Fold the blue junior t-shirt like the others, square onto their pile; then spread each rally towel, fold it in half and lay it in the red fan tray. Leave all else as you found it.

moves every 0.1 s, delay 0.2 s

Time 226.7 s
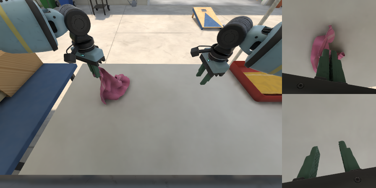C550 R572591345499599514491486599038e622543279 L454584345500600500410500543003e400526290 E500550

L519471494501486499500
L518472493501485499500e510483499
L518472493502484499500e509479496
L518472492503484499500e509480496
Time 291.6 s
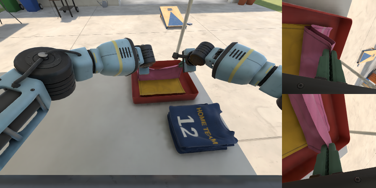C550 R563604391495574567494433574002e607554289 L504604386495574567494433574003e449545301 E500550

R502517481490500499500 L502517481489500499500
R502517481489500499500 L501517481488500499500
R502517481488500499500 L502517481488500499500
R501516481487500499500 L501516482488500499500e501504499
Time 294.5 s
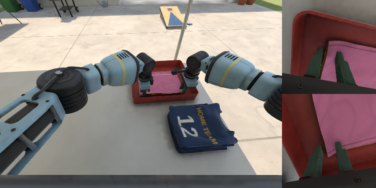C550 R565628360499600507492493599025e602559291 L506628356500600506492494599025e452557300 E500550

R501499495497500500500e500496501 L501499495497500500500
R501498495497500500500 L501498495497500500500
R500496496498500500503 L501495496498500500503
R500490498500500500500 L500490498500500500500
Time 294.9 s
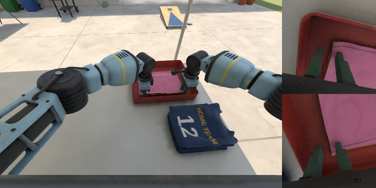C550 R565628358500600502492498600025e602558291 L506628353500600502492498600025e453557300 E500550

R500484500502500500500 L499484500502500500500
R500478500503500500500 L500478500503500500500e491484503
R500474500503500500500 L500474500503500500500e492481504
R501472501503500500500 L500472501503500500500
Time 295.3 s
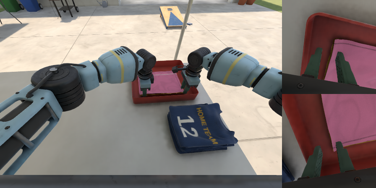C550 R565623358500600503492497600028e604556290 L506623353500600503492497600028e451555300 E500550

R501473500502500500510 L499473500503500500510
R503471499502500500500 L498472498
R508473496502500500515 L495473495502500501515
R514473493502500500500e517485490 L492472491502500501500
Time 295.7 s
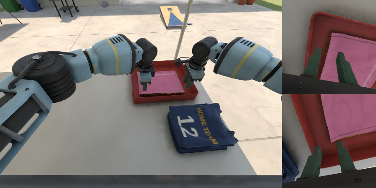C550 R565611358500600507492493599037e607551289 L506611353500600508492492599037e447547301 E500550

R518472490502500501507 L489472487502500500507
R520472487502500501500 L485473483502500500500e473480499
R521474485502500500507 L483474482502500500507
R518477484502500500500 L483477481502500500500
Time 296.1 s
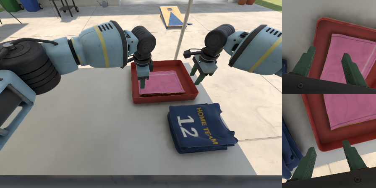C550 R572598354499599511492489599052e614545285 L502598349499599511492489599052e439540302 E500550

R515480483502500500510 L482481480501500501510
R511483481 L481483479
R507485480499500500511 L481485478499500500511
R505486478498500500500 L479486476498500500500
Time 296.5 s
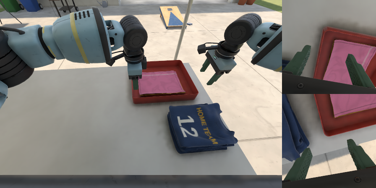C550 R579589347499599514492486599069e623541278 L495589340499599514492486599069e427533301 E500550

R505487477498500500510 L478488474497500500510e473490491
R505489475497500500500 L477489473497500500500
R504490474497500500509 L476490472497500500509
R504492475498500499500 L476492473
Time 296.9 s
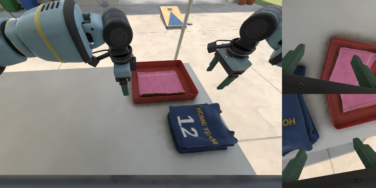C550 R581583337499599512492488599090e629540272 L485583330499599512492488599090e415530297 E500550

R503493477498500499505 L477493474498500500505
R503495479 L480495477498500500500
R502497482498500500504e507496490 L483497480498500500504
R502499485 L487498484e486498492
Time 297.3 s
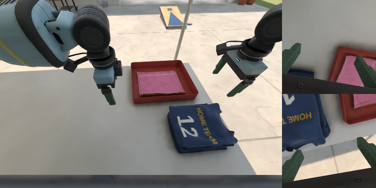C550 R583580327500600509492491599104e633539266 L475580318499600509492491599104e403528293 E500550

R502499489 L490499488e489497493
R501498492 L492498491499500500500
R501501494 L494501493
R500500497 L497500497
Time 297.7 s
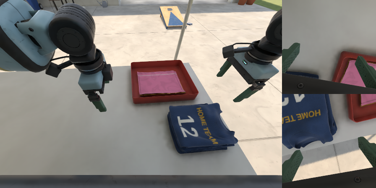C550 R583579321500600508492492599108e636537262 L470578312500600508492492599108e396527289 E500550

R500500499 L499500499
hold
hold
hold
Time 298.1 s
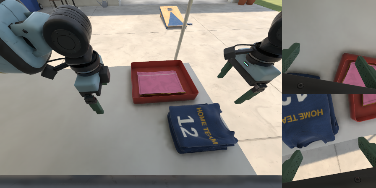C550 R583579320500600507492493599108e636537261 L469579310499600507492493599108e395527287 E500550

hold
hold
hold
hold
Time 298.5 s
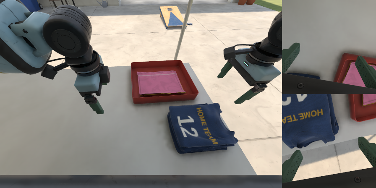C550 R583579320500600507492493599108e636537261 L469579310499600507492493599108e395527287 E500550

hold
hold
hold
hold
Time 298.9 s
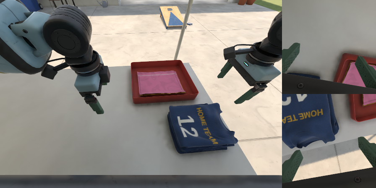C550 R583579320500600507492493599108e636537261 L469579310499600507492493599108e395527287 E500550

done
